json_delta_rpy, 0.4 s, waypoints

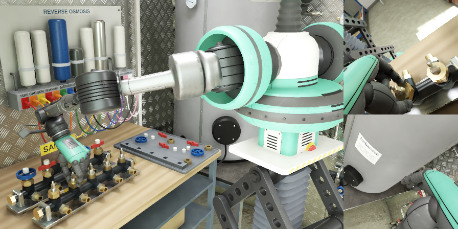R 265 -354 486, -1 0 -100, 88 -48 -1, 96, tips 15 -12 123, 21 106 124, 4 106 125, -13 107 122, -28 104 102. L 364 488 84, 0 -1 -100, 94 35 0, 15, tips 16 -26 125, 15 -66 125, 7 -44 63, -10 -42 56, -22 -41 51. Base. Camera -505 753 597, 77 -56 -32, -58 -81 1

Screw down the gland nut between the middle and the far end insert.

{"right": {"position": {"x": -0.7, "y": -0.4, "z": 0.0}, "rotation": {"roll": 0.1, "pitch": 0.0, "yaw": 0.0}}, "left": {"position": {"x": 0.1, "y": -0.1, "z": -0.1}, "rotation": {"roll": 0.5, "pitch": 0.2, "yaw": -6.0}, "grip": 0.00, "thumb": {"thumb_x": 0.1, "thumb_y": -6.9, "thumb_z": -1.5}, "index": {"index_x": 1.5, "index_y": 5.1, "index_z": -1.3}, "middle": {"middle_x": 0.0, "middle_y": -1.0, "middle_z": 0.0}, "ring": {"ring_x": -0.2, "ring_y": -0.2, "ring_z": -0.1}, "little": {"little_x": 0.2, "little_y": -0.5, "little_z": -0.1}}, "base": {"forward": 0.1, "left": 0.1, "turn_left": 0.0}}
